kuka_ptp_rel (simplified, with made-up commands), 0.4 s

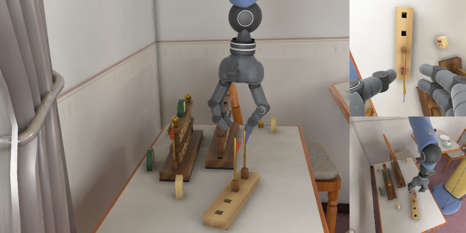R joints 94 30 -116 107 -68 -8 -160, 714 -139 204, 6 -5 -100, 82 -57 8, 39, tips 0 -32 176, 15 30 178, -15 30 178. Torso joints 863. Base. Camera 978 855 541, -10 -95 -29, -99 12 -5

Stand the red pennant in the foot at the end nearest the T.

PTP_REL {A1 -0.56, A2 -0.39, A3 -0.20, A4 -0.45, A5 0.57, A6 -0.46, A7 -1.25}
GRIP(39.0)
